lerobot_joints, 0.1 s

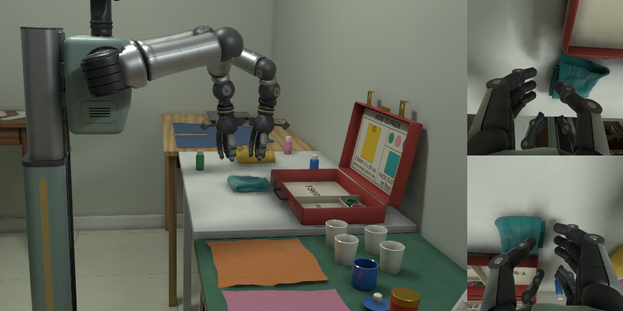R joints 105 -11 -108 85 -70 9 91, 476 136 883, 12 1 -99, -10 99 0, 28, tips 0 -24 145, 23 22 146, 0 22 146, -23 23 147. L joints 107 18 -123 78 -70 28 -126, 585 152 879, -13 0 -99, -7 -100 1, 29, tips 0 24 145, 23 -22 147, 0 -22 146, -23 -22 146. Torso joints 680. Base. Camera 129 -1606 1312, 20 95 -24, 98 -20 3
{"right_j1.pos": 105.1, "right_j2.pos": -10.9, "right_j3.pos": -107.9, "right_j4.pos": 85.4, "right_j5.pos": -70.3, "right_j6.pos": 9.2, "right_j7.pos": 91.0, "right_grip.pos": 23, "right_thumb_x.pos": 0.0, "right_thumb_y.pos": -23.8, "right_thumb_z.pos": 144.8, "right_index_x.pos": 23.0, "right_index_y.pos": 22.4, "right_index_z.pos": 146.3, "right_middle_x.pos": 0.0, "right_middle_y.pos": 22.4, "right_middle_z.pos": 146.4, "right_ring_x.pos": -23.0, "right_ring_y.pos": 22.9, "right_ring_z.pos": 147.0, "left_j1.pos": 107.2, "left_j2.pos": 18.2, "left_j3.pos": -122.8, "left_j4.pos": 78.1, "left_j5.pos": -70.3, "left_j6.pos": 27.7, "left_j7.pos": -126.0, "left_grip.pos": 23, "left_thumb_x.pos": 0.0, "left_thumb_y.pos": 24.5, "left_thumb_z.pos": 145.0, "left_index_x.pos": 23.0, "left_index_y.pos": -22.3, "left_index_z.pos": 146.6, "left_middle_x.pos": 0.0, "left_middle_y.pos": -22.5, "left_middle_z.pos": 146.4, "left_ring_x.pos": -23.0, "left_ring_y.pos": -22.3, "left_ring_z.pos": 146.4, "t1.pos": 679.6, "forward.pos": 0.0, "left.pos": 0.0, "turn_left.pos": 0.0}

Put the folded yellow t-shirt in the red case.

{"right_j1.pos": 104.1, "right_j2.pos": -12.3, "right_j3.pos": -107.2, "right_j4.pos": 83.9, "right_j5.pos": -71.6, "right_j6.pos": 8.1, "right_j7.pos": 96.9, "right_grip.pos": 23, "right_thumb_x.pos": 0.0, "right_thumb_y.pos": -23.4, "right_thumb_z.pos": 144.6, "right_index_x.pos": 23.0, "right_index_y.pos": 22.1, "right_index_z.pos": 146.2, "right_middle_x.pos": 0.0, "right_middle_y.pos": 23.0, "right_middle_z.pos": 146.5, "right_ring_x.pos": -23.0, "right_ring_y.pos": 22.7, "right_ring_z.pos": 147.0, "left_j1.pos": 106.9, "left_j2.pos": 17.4, "left_j3.pos": -122.4, "left_j4.pos": 78.0, "left_j5.pos": -70.3, "left_j6.pos": 27.6, "left_j7.pos": -125.2, "left_grip.pos": 23, "left_thumb_x.pos": 0.0, "left_thumb_y.pos": 24.4, "left_thumb_z.pos": 145.1, "left_index_x.pos": 23.0, "left_index_y.pos": -22.6, "left_index_z.pos": 146.6, "left_middle_x.pos": 0.0, "left_middle_y.pos": -22.7, "left_middle_z.pos": 146.5, "left_ring_x.pos": -23.0, "left_ring_y.pos": -22.2, "left_ring_z.pos": 145.9, "t1.pos": 679.6, "forward.pos": 0.1, "left.pos": 0.1, "turn_left.pos": 0.0}
